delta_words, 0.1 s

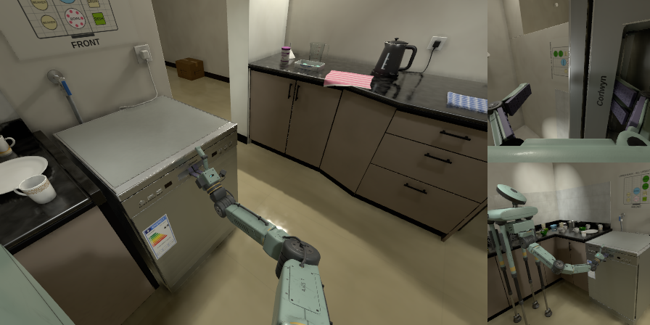R -206 510 675, -56 -56 61, -45 82 35, 120. Base. Head 32 39. Camera 1347, 0 63 77, 100 0 0

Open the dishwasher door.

R right 24 up 10 near 19 tipaway 0 B500500500 E500500
